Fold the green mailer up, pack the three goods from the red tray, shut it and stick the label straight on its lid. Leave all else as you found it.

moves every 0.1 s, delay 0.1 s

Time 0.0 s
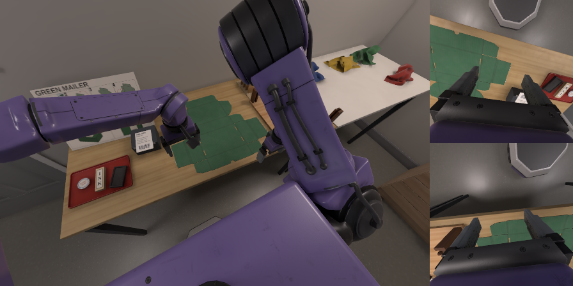C558 R559647328500600500411500455094e516524305 L473622322500600500411500455094e414541269

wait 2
L499500503502499500500
L498500508504498500500
L497500514508496500500
L496500520511494500500
L495500525515493500500
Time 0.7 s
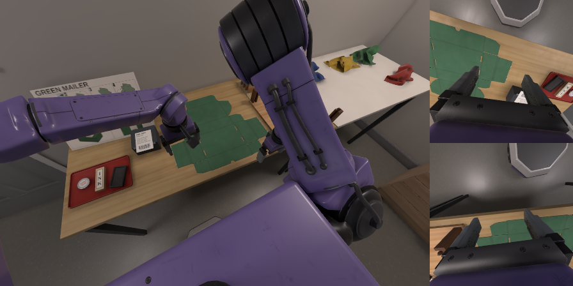C558 R559647328500600500411500455094e516524305 L472622324500600504412502453094e413541269

L495498530518492498500
L495495535521491497500
L497491538523490494500
L499488541525491492500
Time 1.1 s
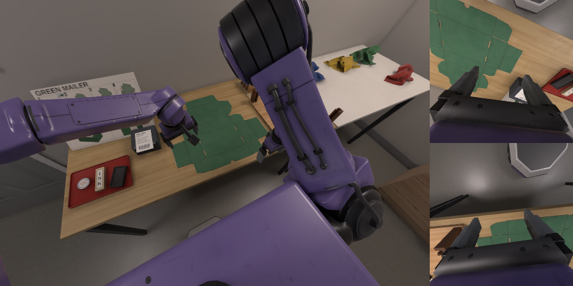C558 R559647328500600500411500455094e516524305 L471622334500597523417513446094e412541268

L503483541527492489500
L507479540528493486500
L513474537527495482500e488504495
L518471531526499478500e488504494
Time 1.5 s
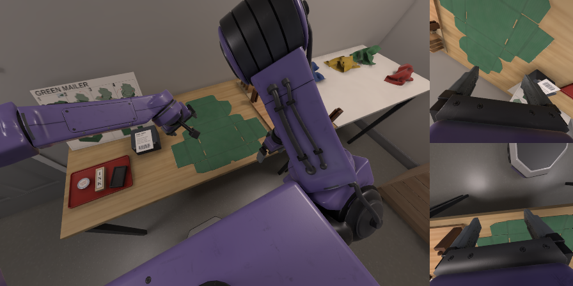C558 R559647328500600500411500455094e516524305 L471616349507585552426539446094e409542267

L524468523524503475500e488503493
L529467513521507474500e487504493
L534468502516511473500e487504493
L537472490511515473500e487505493
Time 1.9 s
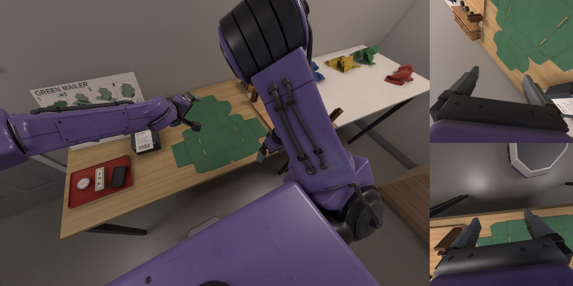C558 R559647328500600500411500455094e516523305 L479606358527562574441571462094e405543264

L538478478505519473500e486506492
L537485466500523476500e486506492
L533494455494525480500e486506491
L527504445488527486500
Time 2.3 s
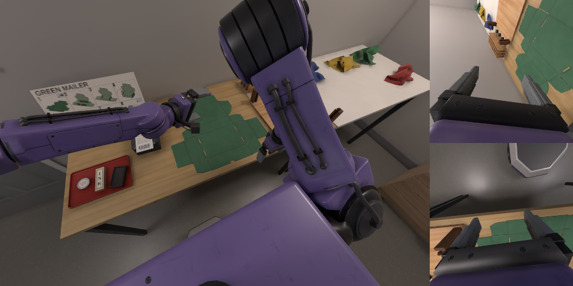C558 R559647328500600500411500455094e516524305 L491597352558542570461590479094e401544262

L519515439483527492500e486507491
L510524435479525499500e487506491
L500532434477523505500e488507492
L489540436475520512500e488506491
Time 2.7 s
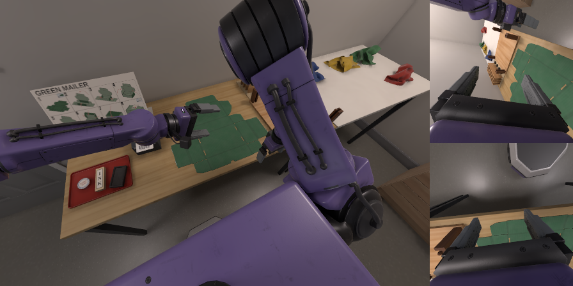C558 R559647328500600500411500455094e516524305 L499601333581542541466591475094e396546259

L477544440475516517500e490505492
L467547446476511522500e491504492
L458546453478507526500e491504492
L452545461481503529500e491505492
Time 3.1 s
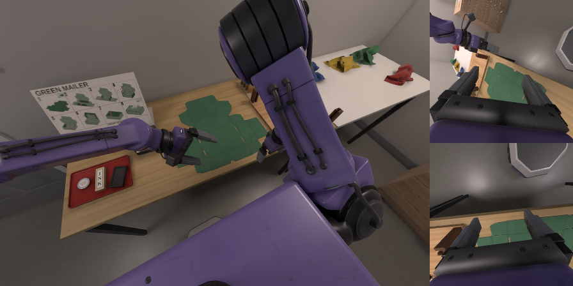C558 R559647328500600500411500455094e516524305 L493615312577563510445573460094e392548256

L447541470485499531500e493503493
L445537477489496531500e493503493
L444530484492494531500e495501494
L446525490495493529500e494503494
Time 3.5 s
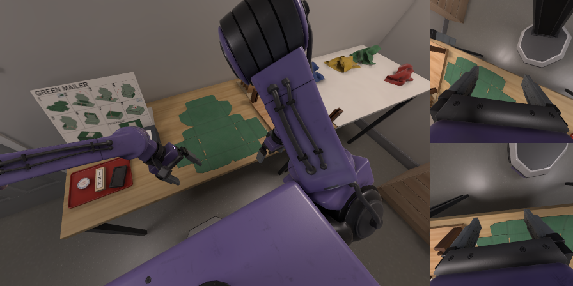C558 R559647328500600500411500455094e516524305 L476629300551586495425542449094e389550253

L449520495498492527500e495503495
L453515499501491524500e496502495
L459511501502491522500e496501496
L464507502503492519500e498501497
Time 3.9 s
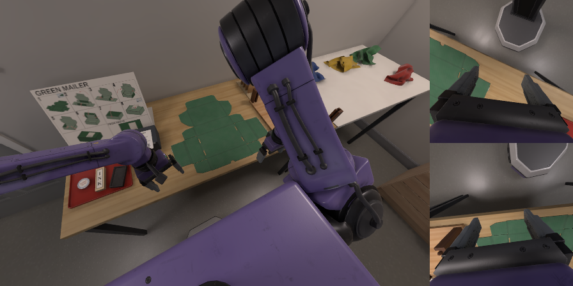C558 R559647328500600500411500455094e516524305 L458637297522597494421515440094e387551250

L471504503503493515500e498501498
L478503503503495511500e499500498
L486502502502497507500e499500499
L492501501
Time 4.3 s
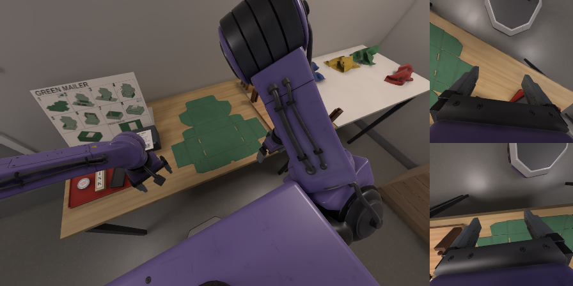C558 R559647328500600500411500455094e516524305 L447639298504600499425502433094e386551249

L497500500500499502500
hold
hold
hold
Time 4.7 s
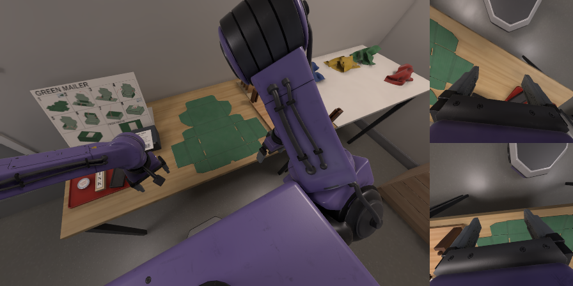C558 R559647328500600500411500455094e516524305 L445640298500600500426500432094e386551249

hold
R499501501500498500500
R498504504501495500500e507498504
R497508507502492500500e514497508
R495511511503488501500e522495512
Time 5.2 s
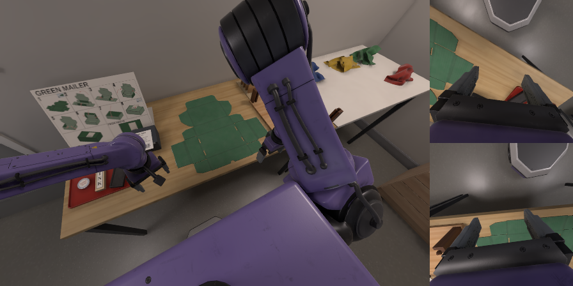C558 R559647329500600500412500453094e516524306 L445640298500600500426500432094e386551249

R493514515503485501500e528495515
R489516519504482501500e535495518
R486517523505479500500e541496519
R483517527507477500500e548497520
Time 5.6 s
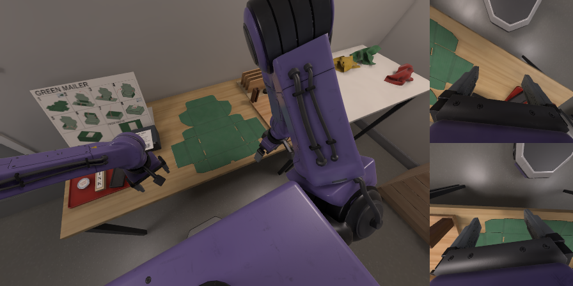C558 R556652333499600504421501439094e525522311 L445639298500600500426500432094e386551249

R480516530508476500500e554500520 L500500500
R478513533508476500500e560503519
R477509536508476499500e565507516
R477504539508477498500e568512513
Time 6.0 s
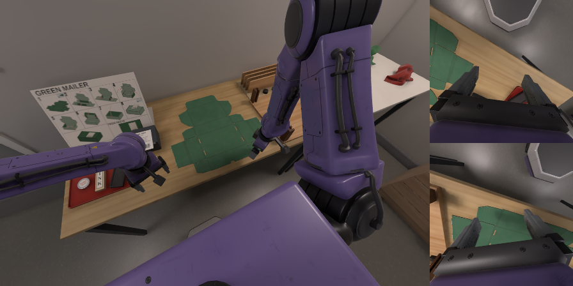C558 R550658343497599511441507419094e543522318 L445639298500600500426500432094e386551249

R476500539507479497500e570518510
R472497537505484497500e566526509
R464496529501493498500e553533511
R457495518498503499500e538537513
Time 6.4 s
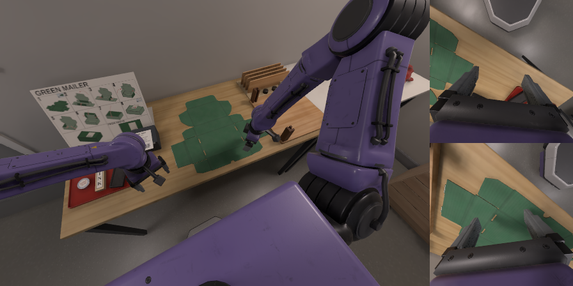C558 R541659356496598518464516408094e566528322 L445639298500600500426500432094e386551249

R454492510495512500500e527536513
R458487506494516500500e520536512
R466482506493518500500e519534509
R475478506493518501500e520531505
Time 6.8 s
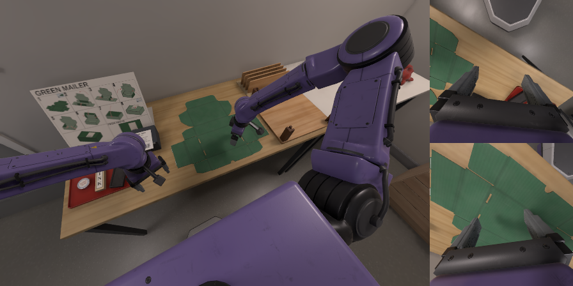C558 R526657361498599514456512411094e577540327 L445639298500600500426500432094e386551249

R484475508494517501500e517528503
R491474509494516501500e518524500
R496475509495514500500e516521499
R500478508495512500500e513519499
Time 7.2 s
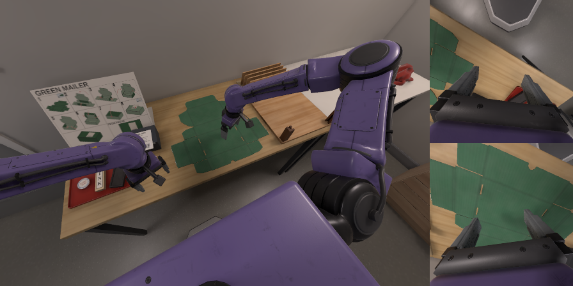C558 R519648364500600506438505421094e584550328 L445639298500600500426500432094e386551249

R503481508496510500500e512515498
R505485506497508500500e509511498
R505489505498506500500e507507498
R503493502e503504499
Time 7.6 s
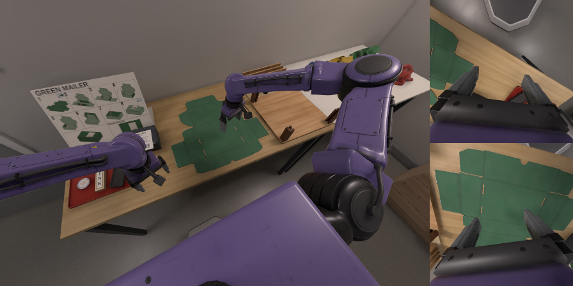C558 R520641367500600501428501430094e588556328 L445639298500600500426500432094e386551249

hold
hold
hold
hold
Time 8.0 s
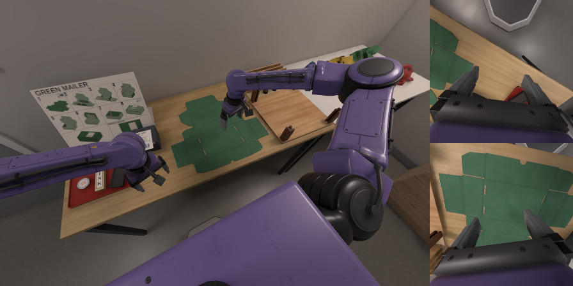C558 R521639367500600500426500432094e589557327 L445639298500600500426500432094e386551249

B500500498
B502500488
B505500471
R501500501 L501500501 B507500453
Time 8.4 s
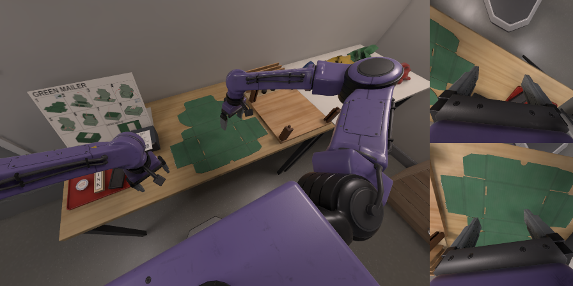C558 R521639368500600500426501432094e588557328 L445639299500600500426500432094e386551248

R503501502 L502500502500501500500 B509500440
B510499433
B511499431
R500500499500501500500 B510499435
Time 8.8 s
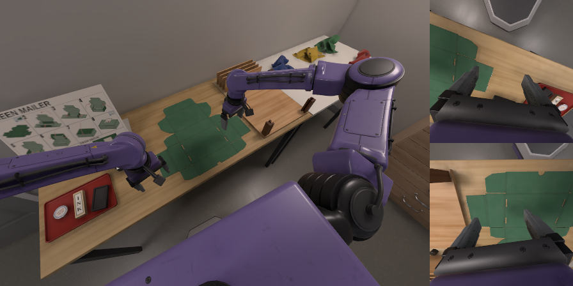C558 R521639367500600500426500432094e587557328 L445639298500600500426500433094e386551245

B509500445
B506500459
B504500477
R499499499
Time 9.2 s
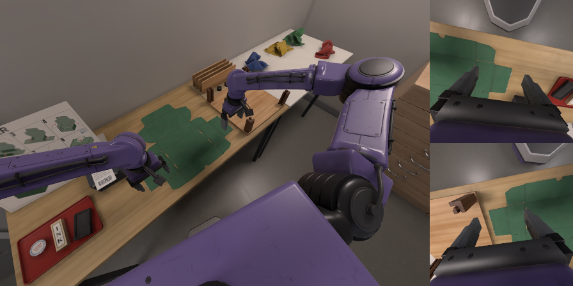C558 R521639367500600500426500433094e588557327 L445639298500600500426500433094e386551248

R498499499500499500500 L498500498
hold
hold
hold
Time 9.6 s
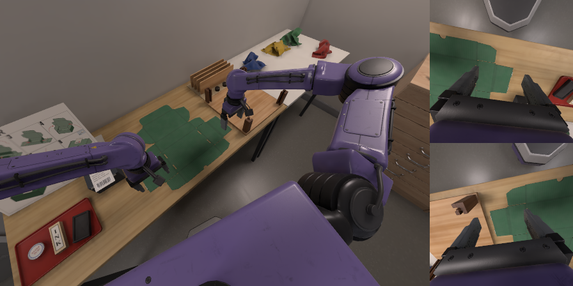C558 R521639367500600500426500432094e589557327 L445639298500600500426500433094e386551249

hold
R500513500500500500460 L501513500500500500460
R500528500500500500460 L501528500500500500460
R500547500500500500460 L502547501500499500460e505524516
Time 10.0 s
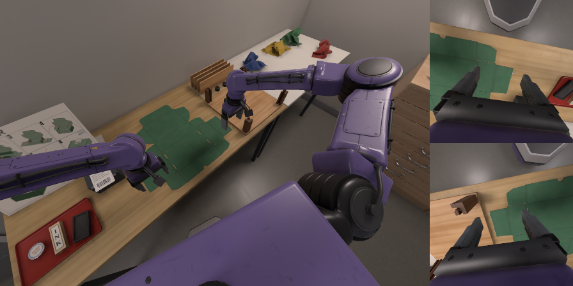C558 R520641368500600500426500432070e589557328 L445641298500600500426500433073e386551249

R500557500500500500460 L502556502500499500460e506532518
R499557499500500500460 L503556502500499500460e506534517
R498547498500500500484 L502547502501500500481e507529514
R498529498 L502529501e503519507
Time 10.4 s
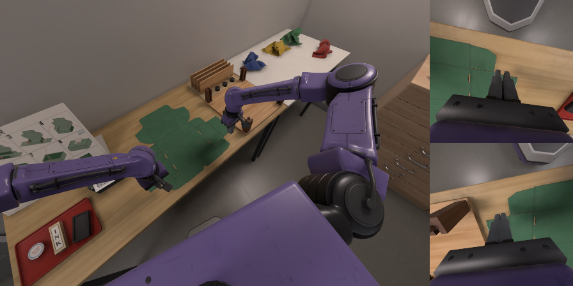C558 R520660367501600500426500432000e584562330 L446660299500600499427499432000e388561255

hold
hold
L500500499500500500500
hold
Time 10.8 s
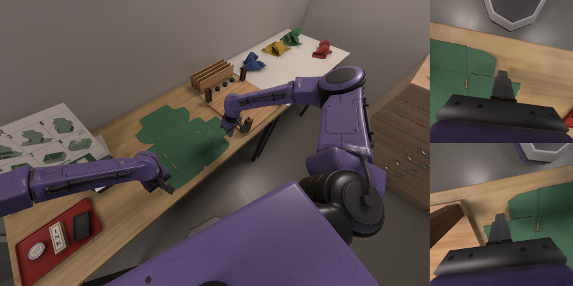C558 R520665367500600500426500432000e581565332 L446665299500600500426500432000e389566257

hold
R500511499 L500511500
R500521498 L500521500
R500523497 L500523501
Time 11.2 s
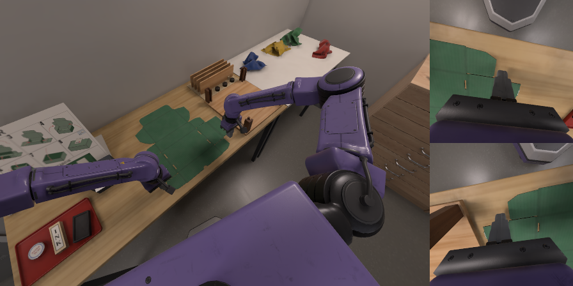C558 R520667367500600500426500432000e581565332 L446667299500600500426500432000e389566257

R499517499 L500516502
R499510499 L501510501
R499507499 L501507500
R500504499 L501505500
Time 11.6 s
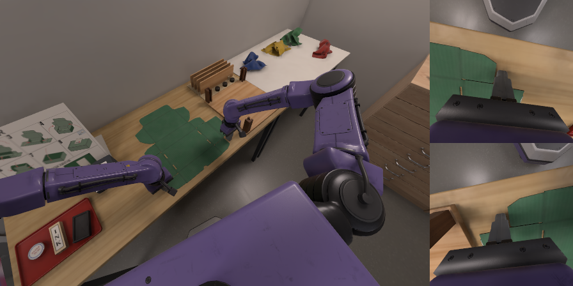C558 R520673366500600500426500432000e579568333 L447673299500600500426500432000e391570259

R500503499
Re503504499
hold
hold
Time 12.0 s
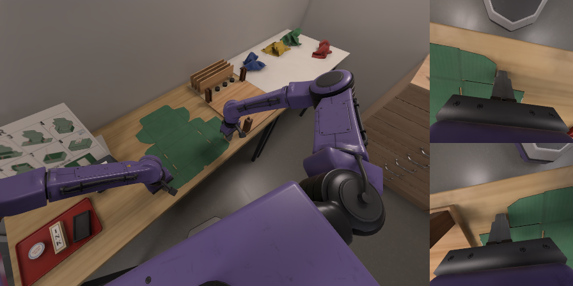C558 R520673367500600500426500432000e578568334 L447673300500600500426500432000e391570260

hold
R495503495 L505502504
R491502492 L509502507e505504507
R490502492 Le505504507
R493501495 L506500505
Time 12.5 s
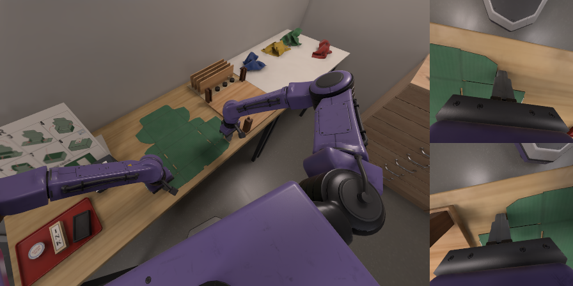C558 R519673366501600500426501432000e578569334 L447673301500600500426500432000e392570261

R495496496 L504495504
R495489496 L504489504
R494483495 L505482505e497492497
R493479493 L507478506
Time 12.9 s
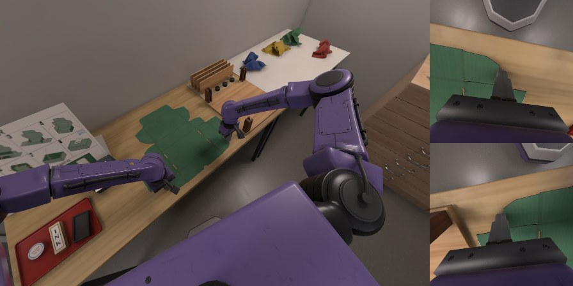C558 R518672365502600501426502432000e578568333 L448672300499600498426498432000e392569261

R490478490e506491497 L509477508
R488478488 L512477510
R485479486 L514478513
R483481485 L517480515
